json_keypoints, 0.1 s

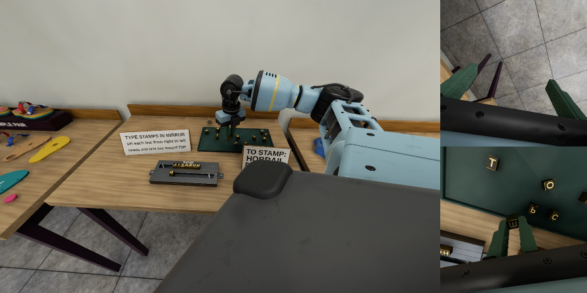R 442 -497 81, 1 -1 -100, -41 -91 0, 17. L 419 285 313, 0 0 -100, 0 100 0, 110. Base. Head -52 41. Camera 161 -67 468, 46 -59 -66, -79 -61 0
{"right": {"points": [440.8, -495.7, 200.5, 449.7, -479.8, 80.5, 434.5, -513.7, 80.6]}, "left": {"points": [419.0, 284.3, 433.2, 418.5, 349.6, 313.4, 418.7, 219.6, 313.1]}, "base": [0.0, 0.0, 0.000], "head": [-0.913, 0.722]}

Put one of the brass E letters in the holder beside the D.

{"right": {"points": [454.7, -437.9, 202.7, 457.2, -427.9, 82.7, 453.5, -447.7, 82.7]}, "left": {"points": [419.1, 284.4, 432.9, 418.6, 349.6, 313.0, 418.8, 219.6, 312.8]}, "head": [-0.911, 0.721]}
